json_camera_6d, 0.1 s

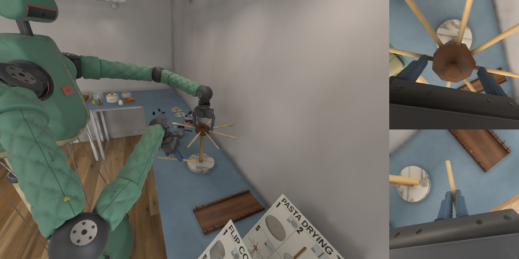R -74 149 901, 46 78 43, -7 51 -85, 8. L 52 -18 1074, -3 88 47, 91 22 -35, 106. Base. Camera 789, 3 -88 -48
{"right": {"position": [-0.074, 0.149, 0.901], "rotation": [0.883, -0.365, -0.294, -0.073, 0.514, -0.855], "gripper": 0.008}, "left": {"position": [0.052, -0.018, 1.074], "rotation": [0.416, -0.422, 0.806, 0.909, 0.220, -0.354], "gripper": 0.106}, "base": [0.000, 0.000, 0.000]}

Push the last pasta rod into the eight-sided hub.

{"right": {"position": [-0.096, 0.119, 0.939], "rotation": [0.882, -0.425, -0.202, 0.050, 0.510, -0.859], "gripper": 0.000}, "left": {"position": [0.052, -0.016, 1.074], "rotation": [0.415, -0.422, 0.806, 0.909, 0.220, -0.353], "gripper": 0.066}, "base": [0.000, 0.000, 0.000]}
